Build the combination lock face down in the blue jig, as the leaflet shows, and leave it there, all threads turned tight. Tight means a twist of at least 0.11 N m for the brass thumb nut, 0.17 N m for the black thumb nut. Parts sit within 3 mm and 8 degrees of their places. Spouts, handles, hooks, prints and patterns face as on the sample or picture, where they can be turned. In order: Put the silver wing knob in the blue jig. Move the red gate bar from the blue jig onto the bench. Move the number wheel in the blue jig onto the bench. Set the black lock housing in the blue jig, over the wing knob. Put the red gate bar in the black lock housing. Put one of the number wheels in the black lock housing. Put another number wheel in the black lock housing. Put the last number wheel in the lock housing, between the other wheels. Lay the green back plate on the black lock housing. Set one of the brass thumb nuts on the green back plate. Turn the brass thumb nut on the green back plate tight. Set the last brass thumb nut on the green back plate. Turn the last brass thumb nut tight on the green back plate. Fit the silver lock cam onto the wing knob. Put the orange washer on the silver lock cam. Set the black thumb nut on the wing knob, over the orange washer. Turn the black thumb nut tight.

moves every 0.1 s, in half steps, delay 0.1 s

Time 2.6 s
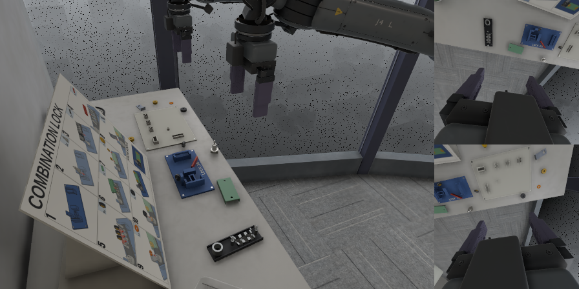C537 R474585483500600500463500593094e564538487 L517573384500600500463500593094e605536374

hold
L502500498
L507504495502502500500
L518512491506506503500
L529518483510510504500
L543526473511514506500
L555530463511514508500
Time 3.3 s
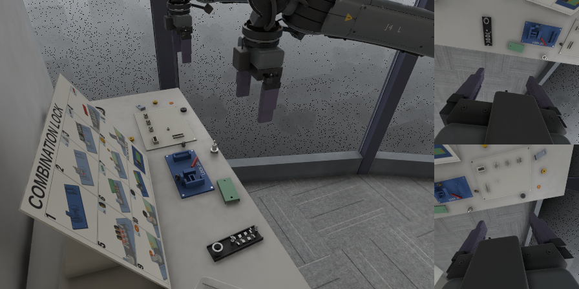C537 R474585483500600500463500593094e564538486 L521575382498600504467496594094e610538375

L571534443507512507500
L589534418503510505500
L607532397500506502500
L620528391496504499500e585500527
L628522394490504496500e579494526
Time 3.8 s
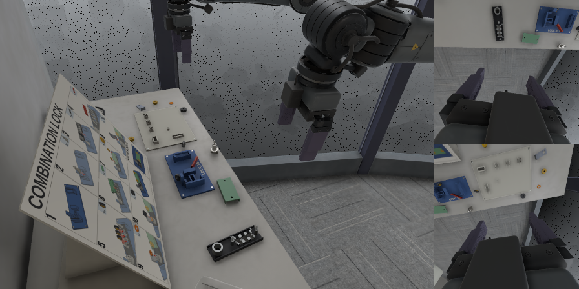C537 R473585483500600500463500593094e564538486 L542584363494599510478488597094e632541382

L626514404489504494500
L613508420489504492500
L590504440489504492500
L562500460491504494500
L530498481
